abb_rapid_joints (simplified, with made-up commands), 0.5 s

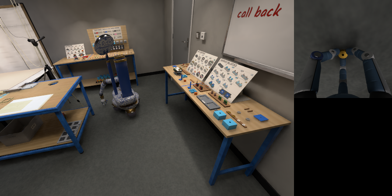R joints -48 93 3 59 -5 28 -58, 395 397 16, 0 1 -100, -36 93 1, 19, tips 0 -18 146, 16 8 146, -15 9 146. Torso joints 30. Base. Camera -1899 305 1392, 80 -29 -53, -39 -91 -9
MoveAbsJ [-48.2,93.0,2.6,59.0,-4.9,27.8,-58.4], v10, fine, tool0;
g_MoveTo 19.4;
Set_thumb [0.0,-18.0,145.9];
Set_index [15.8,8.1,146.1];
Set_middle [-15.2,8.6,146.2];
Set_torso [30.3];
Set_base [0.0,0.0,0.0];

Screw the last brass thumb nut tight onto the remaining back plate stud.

MoveAbsJ [-48.2,91.6,2.6,60.8,-5.0,27.5,-58.3], v20, fine, tool0;
g_MoveTo 4.7;
Set_thumb [0.0,-13.1,143.9];
Set_index [8.4,4.2,142.4];
Set_middle [-8.4,4.6,143.1];
